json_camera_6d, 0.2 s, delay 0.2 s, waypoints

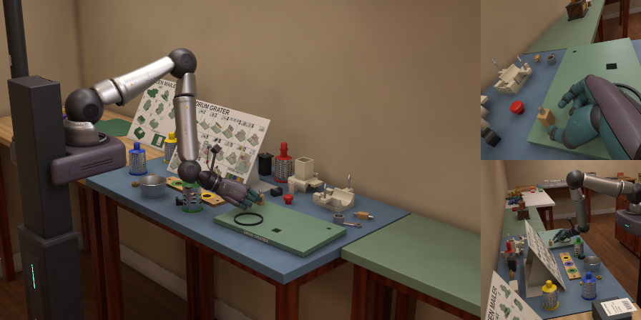R 44 123 2174, 58 37 73, 71 22 -67, 19, tips 15 23 124, 15 71 125, 7 43 74, -10 41 66, -21 39 64. Base. Camera 1759, 0 -95 -32
{"arm": {"position": [0.044, 0.123, 2.174], "rotation": [0.410, -0.903, 0.130, 0.706, 0.224, -0.672], "gripper": 0.019, "thumb": [0.015, 0.023, 0.124], "index": [0.015, 0.071, 0.125], "middle": [0.007, 0.043, 0.074], "ring": [-0.010, 0.041, 0.066], "little": [-0.021, 0.039, 0.064]}, "base": [0.000, 0.000, 0.000]}

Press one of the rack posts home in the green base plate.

{"arm": {"position": [0.034, 0.116, 2.161], "rotation": [0.408, -0.904, 0.129, 0.707, 0.224, -0.671], "gripper": 0.019, "thumb": [0.015, 0.022, 0.124], "index": [0.014, 0.071, 0.125], "middle": [0.006, 0.044, 0.074], "ring": [-0.010, 0.041, 0.066], "little": [-0.021, 0.039, 0.061]}, "base": [0.000, 0.000, 0.000]}
